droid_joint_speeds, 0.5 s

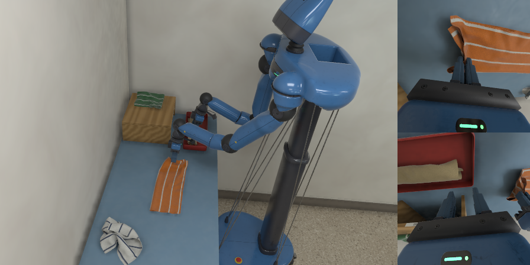R joints 8 -5 119 2 -99 -13, 443 -259 983, 26 0 -97, -9 100 -2, 42. L joints -33 29 61 -9 -90 29, 540 -42 911, 9 14 -99, 6 99 14, 7. Torso joints 804. Base. Camera 471 1508 2245, -3 -81 -59, -100 -3 9

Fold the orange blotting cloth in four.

[0.00, 0.00, 0.00, 0.00, 0.00, 0.00, 0.56, 0.11, -0.15, 0.42, -0.01, -0.22, -0.16, 0.95, 0.000, 0.000, 0.000, 0.000]
